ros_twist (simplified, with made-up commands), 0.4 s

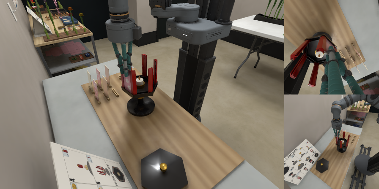R 574 198 256, 0 0 -100, 99 16 0, 19. Base. Camera 809 723 594, -39 -67 -63, -85 53 -3

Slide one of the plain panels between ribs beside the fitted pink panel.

twist: {linear: {x: 0.000, y: 0.000, z: 0.007}, angular: {x: 0.00, y: 0.00, z: 0.00}}
gripper: {position: 0.020}
cmd_vel: {linear: {x: 0.000, y: 0.000}, angular: {z: 0.000}}
